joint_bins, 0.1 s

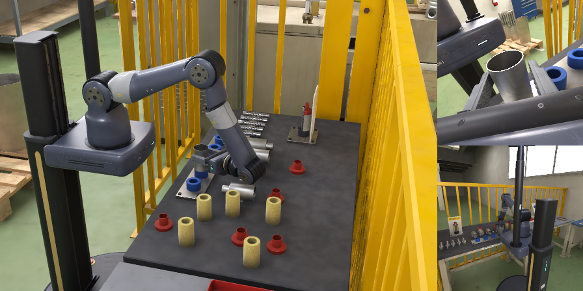R joints 6 76 72 26 111 13, 363 61 94, -86 50 -13, 50 87 0, 57. Torso joints 576. Base. Camera 813 -1412 908, -23 86 -45, 97 26 0

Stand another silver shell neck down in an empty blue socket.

128 121 132 128 131 129 132 128 128 128 128
